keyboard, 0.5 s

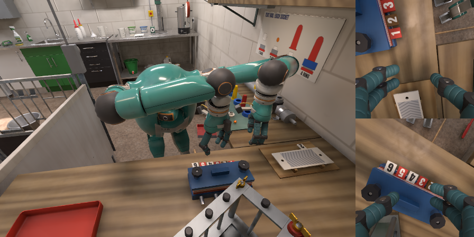R 104 409 382, 1 100 1, 79 -2 61, 46, tips 0 -32 145, 12 31 146, -12 31 146. L 254 412 435, -1 100 0, 11 0 99, 46, tips 0 32 146, 12 -31 147, -12 -31 147. Base. Camera 552, -3 60 80, 100 5 0

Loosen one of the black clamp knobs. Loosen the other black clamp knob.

L> x1 B 5 4 -1.4
